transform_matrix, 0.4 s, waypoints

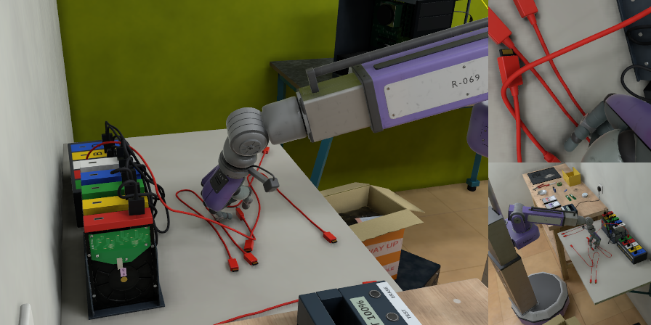R 459 -380 23, -62 -31 -72, 78 -33 -53, 9, tips 15 28 122, 16 68 121, 7 36 84, -9 32 78, -18 32 69. Base. Camera 1020 437 604, -52 -74 -43, -82 57 2
matrix: 0.076 0.777 -0.625 0.459 0.893 -0.332 -0.305 -0.380 -0.445 -0.534 -0.719 0.023; gripper: 0.009; thumb: 0.015 0.028 0.122; index: 0.016 0.068 0.121; middle: 0.007 0.036 0.084; ring: -0.009 0.032 0.078; little: -0.018 0.032 0.069
base: 0.000 0.000 0.000

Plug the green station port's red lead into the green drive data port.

matrix: 0.214 0.896 -0.390 0.469 0.821 -0.381 -0.425 -0.384 -0.530 -0.229 -0.817 0.022; gripper: 0.022; thumb: 0.015 0.027 0.122; index: 0.014 0.092 0.122; middle: 0.007 0.036 0.086; ring: -0.009 0.031 0.077; little: -0.018 0.032 0.070
